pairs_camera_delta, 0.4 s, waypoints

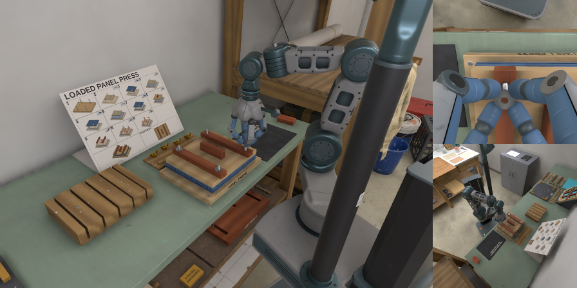R 103 -14 1026, -2 84 54, -99 5 -10, 18, tips 0 -19 156, 19 0 156, 0 18 156, -18 0 156. Base. Camera 666, 2 -84 -54

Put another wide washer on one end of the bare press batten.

position x=+0 y=+18 z=+11 rotation rx=+1.0 ry=-0.2 rz=+0.3 grip=-15 thumb thumb_x=+0 thumb_y=+1 thumb_z=+0 index index_x=-2 index_y=+0 index_z=+0 middle middle_x=+0 middle_y=-2 middle_z=+0 ring ring_x=+2 ring_y=+0 ring_z=-1 | base forward=+0 left=+0 turn_left=+0.0
